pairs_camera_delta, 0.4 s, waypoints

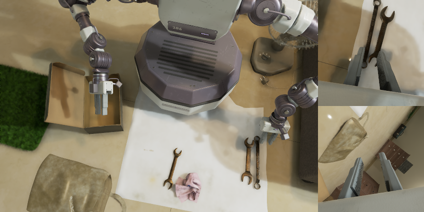R -242 37 1017, -1 100 7, 74 5 -67, 36. L 497 173 1138, -8 77 63, -99 -15 6, 28. Camera 1233, 0 -39 -92

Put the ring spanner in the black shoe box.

R: position x=+0 y=+16 z=+36 | L: position x=+0 y=+19 z=+40
